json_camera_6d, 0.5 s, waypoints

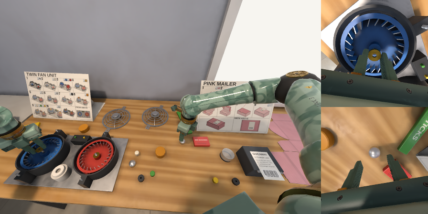R 123 144 597, 0 74 68, 55 -56 62, 54. L -560 190 524, 0 74 68, 75 -45 49, 27. Base. Camera 1385, 0 -74 -67
{"right": {"position": [0.123, 0.144, 0.597], "rotation": [-0.834, -0.375, 0.405, 0.552, -0.563, 0.615], "gripper": 0.054}, "left": {"position": [-0.560, 0.190, 0.524], "rotation": [-0.661, -0.507, 0.552, 0.750, -0.447, 0.488], "gripper": 0.027}, "base": [0.000, 0.000, 0.000]}

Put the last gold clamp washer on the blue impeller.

{"right": {"position": [0.123, 0.144, 0.598], "rotation": [-0.834, -0.375, 0.405, 0.552, -0.563, 0.615], "gripper": 0.054}, "left": {"position": [-0.559, 0.198, 0.532], "rotation": [-0.661, -0.508, 0.552, 0.750, -0.446, 0.488], "gripper": 0.000}, "base": [0.000, 0.000, 0.000]}
